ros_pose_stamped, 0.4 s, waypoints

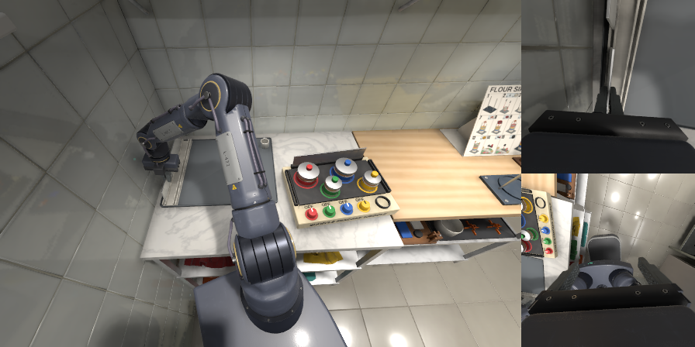R 368 -79 464, 0 0 -100, 0 -100 0, 110. L -156 657 63, -14 5 -99, 93 -33 -15, 4. Base. Head 68 52. Camera -1 72 717, 23 57 -79, 93 -37 0
right_pose: {position: {x: 0.3682, y: -0.0789, z: 0.4636}, orientation: {x: 1.000, y: 0.000, z: -0.001, w: 0.001}}
right_gripper: {position: 0.1100}
left_pose: {position: {x: -0.1559, y: 0.6569, z: 0.0635}, orientation: {x: -0.815, y: -0.575, z: 0.043, w: 0.064}}
left_gripper: {position: 0.0039}
base: {forward: 0.0000, left: 0.0000, turn_left: 0.000}
head: {pan: 1.186, tilt: 0.909}

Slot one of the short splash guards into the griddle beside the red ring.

right_pose: {position: {x: 0.3687, y: -0.0790, z: 0.4634}, orientation: {x: 1.000, y: 0.000, z: -0.001, w: 0.000}}
left_pose: {position: {x: -0.1559, y: 0.6569, z: 0.0755}, orientation: {x: -0.815, y: -0.575, z: 0.046, w: 0.062}}
left_gripper: {position: 0.0000}
head: {pan: 1.184, tilt: 0.908}
